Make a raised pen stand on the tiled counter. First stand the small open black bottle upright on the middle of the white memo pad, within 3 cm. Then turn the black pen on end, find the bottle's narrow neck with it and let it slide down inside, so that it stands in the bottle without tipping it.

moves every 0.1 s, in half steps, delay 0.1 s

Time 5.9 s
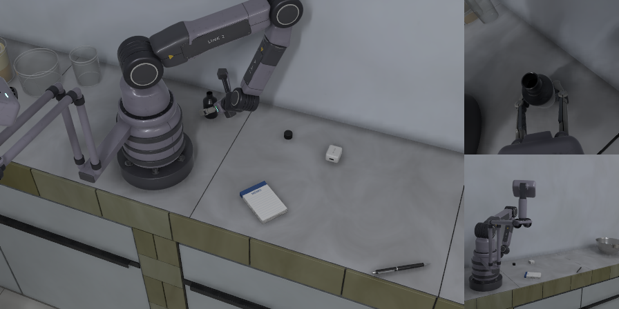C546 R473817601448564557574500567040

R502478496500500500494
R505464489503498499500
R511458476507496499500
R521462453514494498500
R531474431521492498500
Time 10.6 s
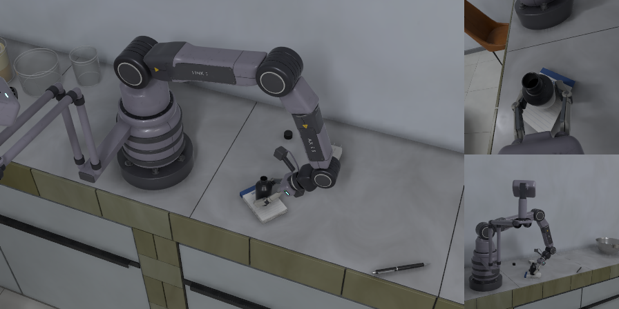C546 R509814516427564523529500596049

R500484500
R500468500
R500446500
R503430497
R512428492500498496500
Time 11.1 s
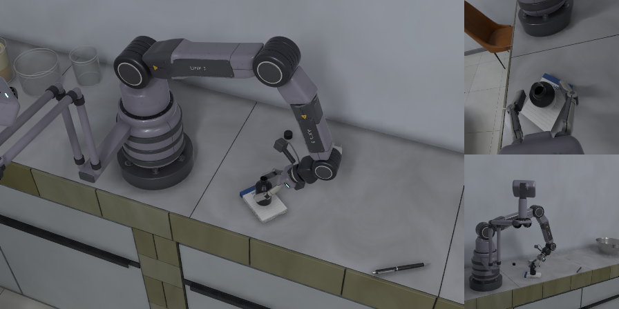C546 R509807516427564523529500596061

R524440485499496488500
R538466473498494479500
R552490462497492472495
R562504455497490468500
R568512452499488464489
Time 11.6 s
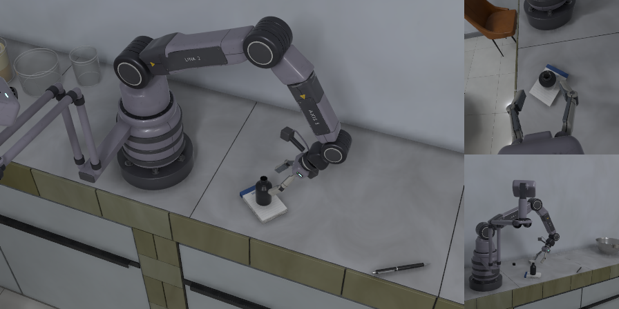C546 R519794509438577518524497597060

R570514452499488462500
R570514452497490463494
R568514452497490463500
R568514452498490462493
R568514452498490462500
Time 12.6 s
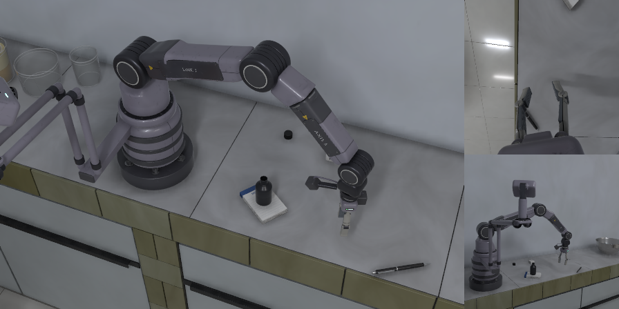C546 R554802484496600507500493600040

R568512452498490462500
R567512453497490463500
R568514452497490463500
R564512456498490466500
R551510464498492471500
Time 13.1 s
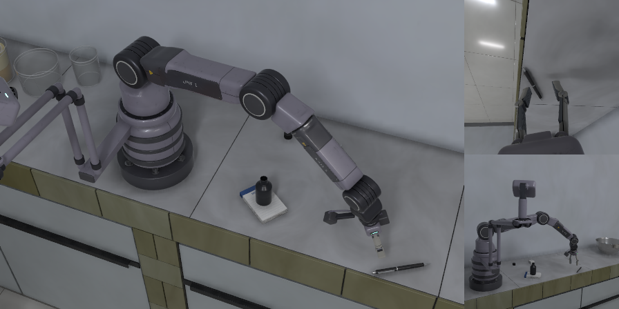C546 R575806470532594507487497599040

R538508473498494479500
R523504484499496488500
R510502493501498494500
hold
hold
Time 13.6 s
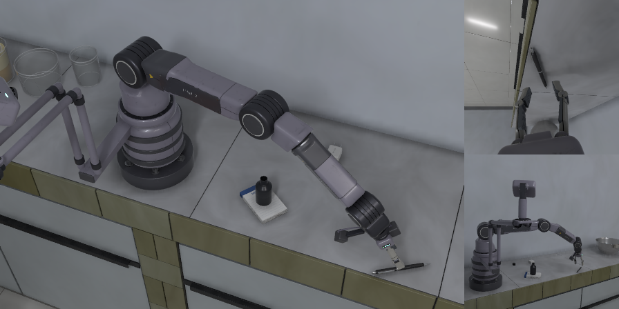C546 R582807465544589508483500599040

hold
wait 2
R505510502
R512522503500500500497
R514534504
R514540504500500500495
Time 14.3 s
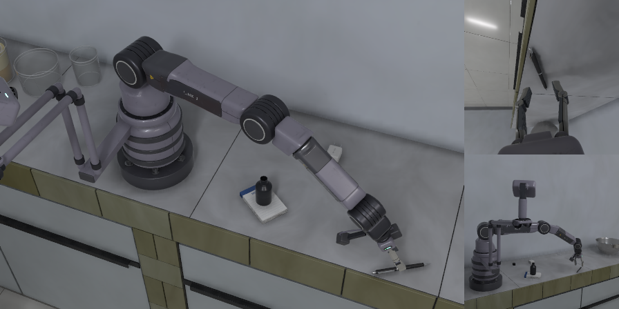C546 R583810465545589508483500599038

R510538502
R504532502500500500497
R502520501
R502512501500500500468
R500506500
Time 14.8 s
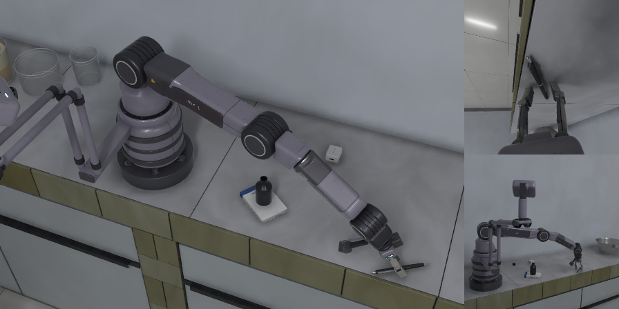C546 R585818466544589508483500599031

R500502500
hold
hold
hold
R500490500
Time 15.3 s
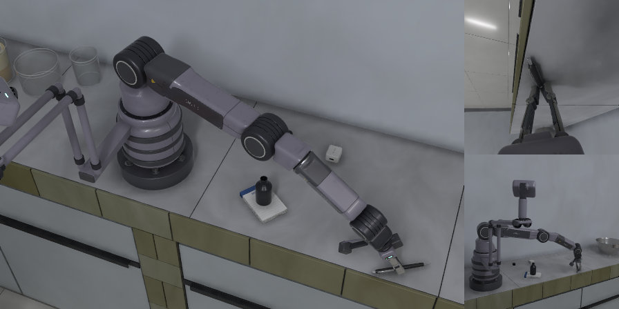C546 R585819466544589508483500599009

R497480503499500502500
R491464509498500505500
R485452519497500512500
R474446534497500521500
R461448548498500530500
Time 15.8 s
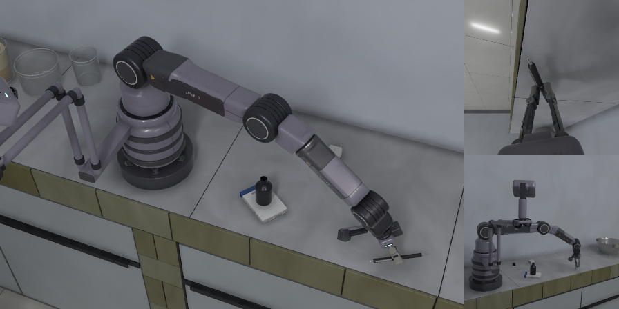C546 R582810469539592506483500599009

R451450555495502535500
R446454557494502537500
R443458558495500540500
R441462557495502540500
R440464554495502540500
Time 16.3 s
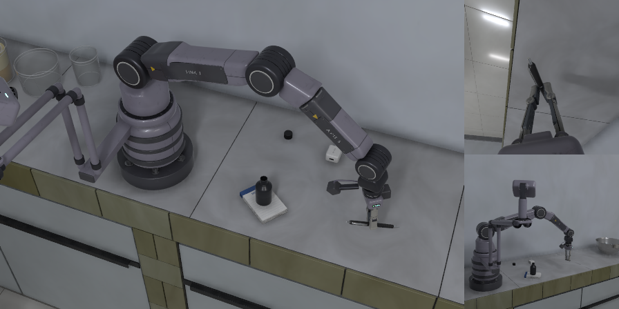C546 R568797484506600502484499599009

R439464554495502540500
R438466551494500537500
R437470548494500537500
R435472547495502540500
R434472545495502540500
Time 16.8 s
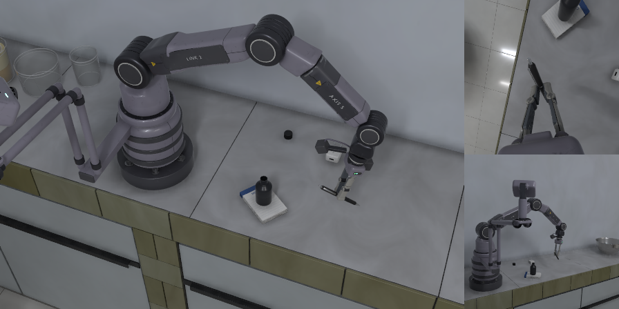C546 R551788498471596497486499599009

R435474543496502538500
R435476543496502538500
R434476540494502539500
R433476536494502539500
R436478535496502538500
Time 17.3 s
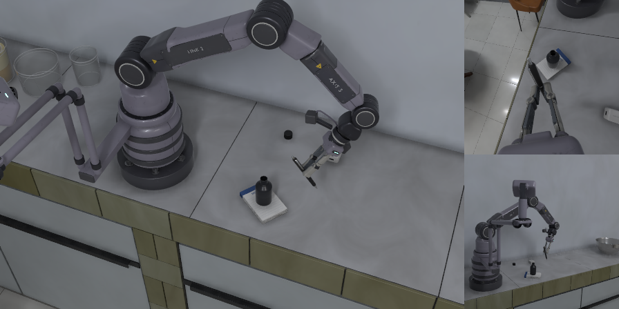C546 R533781509439579493488500599009

R437478533496500538500
R440478532494500537500
R443480529494502537500
R449484525497502531500
R461490520498502523500
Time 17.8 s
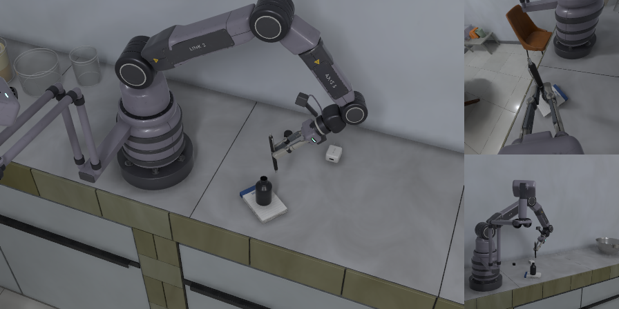C546 R517775518416554491489500599009

R477494512498500514500
R489498504499500508500
hold
R499500502
hold
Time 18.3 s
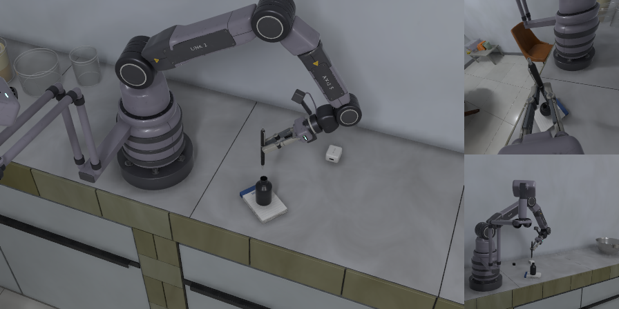C546 R513774520411545490489500599009

hold
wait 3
R502502496
R501504494
R500506491
R501506492
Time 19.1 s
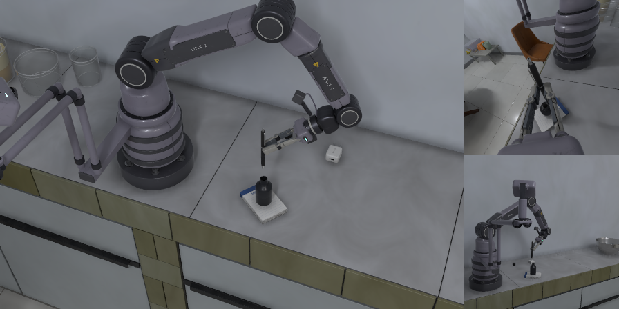C546 R513774520411545490489500599009

R501506492
R502506490
R502506490
R500506491
R499508493
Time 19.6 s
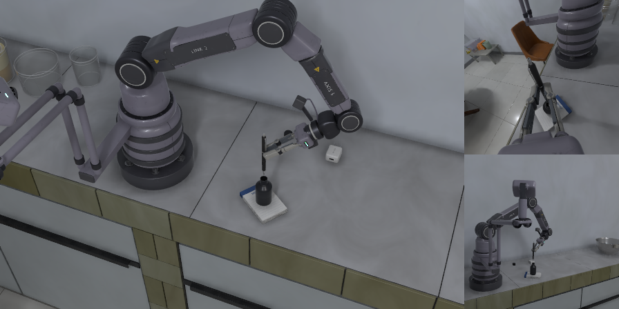C546 R513776517411545491489500599009

R500510496
R501510498
R500510500
R500510500
R500510500
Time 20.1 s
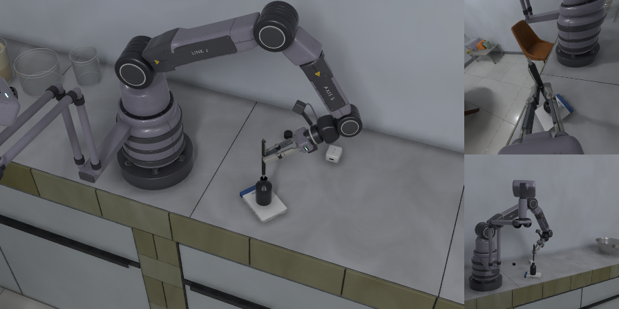C546 R513779516411545490489500599009

R500510500
R500510500
R500512500
R500512500
R502510501
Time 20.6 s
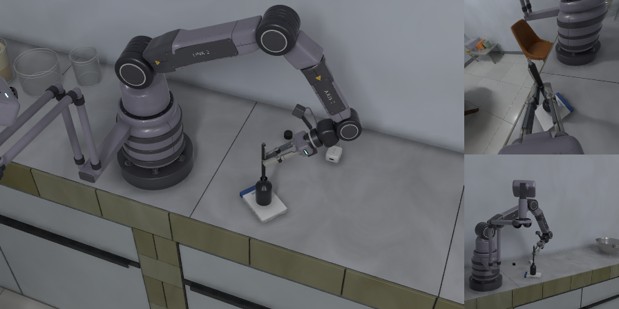C546 R513782516411545490489500599009

R502510501
R500512500
R498512499
R498510499
R500510500
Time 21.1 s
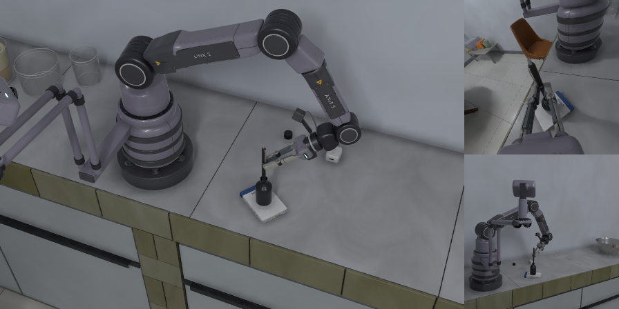C546 R513785516411545490489500599009

R500510500
R500510500
R500510500
R500512500
R500510500
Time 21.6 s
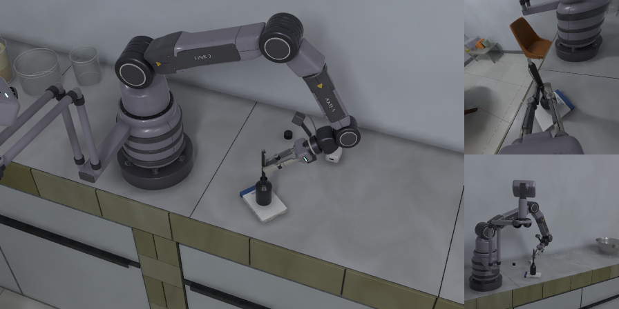C546 R513787516411545490489500599009

R500508500
R500506500
hold
hold
hold
R500500500500500500513
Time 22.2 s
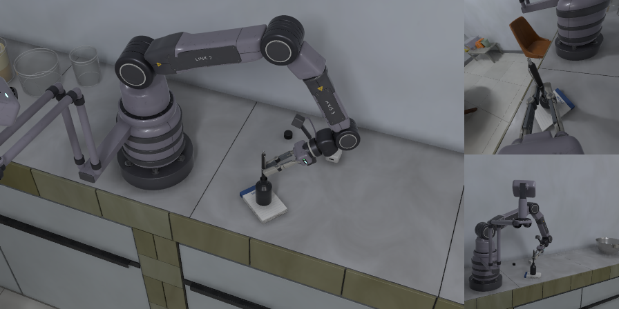C546 R513789516411545490489500599009

hold
hold
hold
hold
hold
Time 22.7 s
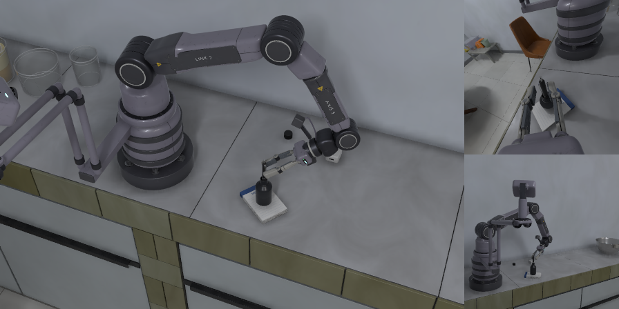C546 R513789516411545490489500599022

R504496500500500500540
R511486500500500500540
R519472502500500500540
R529460504500500500540
R537450506500500500535
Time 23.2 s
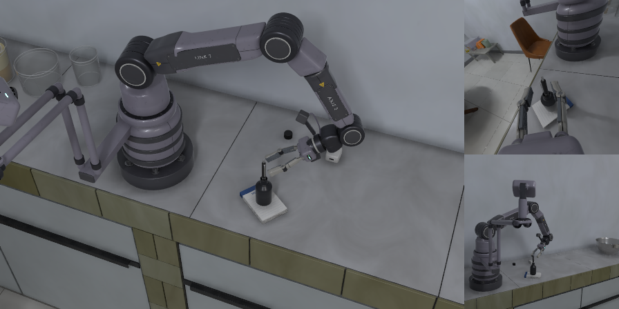C546 R516785516411545491489500599039

R540442505
R540442505
R535450505
R527462503
R517476501
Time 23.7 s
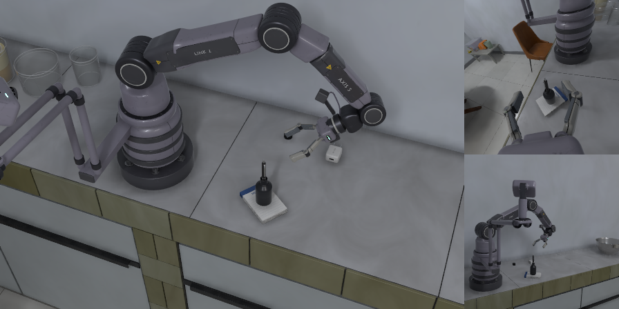C546 R526772517411545491490500599070

R509486500
hold
hold
hold
hold
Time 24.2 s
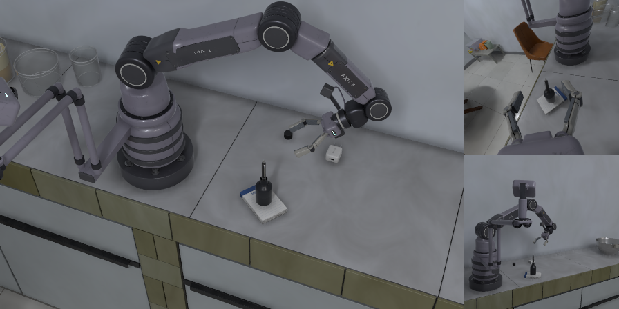C546 R528768518411545491490500599070

hold
hold
hold
hold
hold
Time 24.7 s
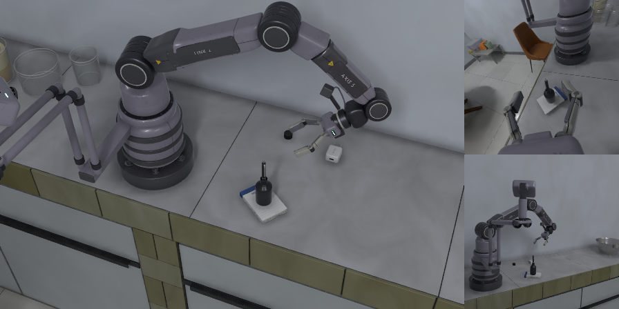C546 R528768517411545491490500599070

done
